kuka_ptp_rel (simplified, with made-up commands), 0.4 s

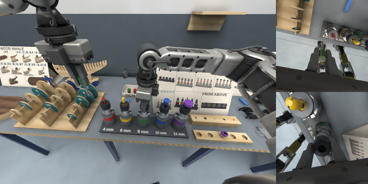R joints 91 36 -85 116 -87 94 -164, 372 -100 156, 0 0 -100, 90 -44 0, 39. L joints 115 33 -91 100 -68 99 -127, 410 112 287, 0 0 -100, -27 -96 0, 15. Torso joints 432. Base. Camera 122 -18 463, 73 -16 -66, -21 -98 0

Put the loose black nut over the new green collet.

R: PTP_REL {A1 -0.11, A2 0.04, A3 -0.32, A4 -0.22, A5 0.04, A6 -0.33, A7 16.79}
R: GRIP(29.5)
L: PTP_REL {A1 -0.19, A2 0.09, A3 -0.11, A4 0.23, A5 -0.18, A6 -0.22, A7 0.07}
L: GRIP(0.0)
SET_torso({t1 2.1})
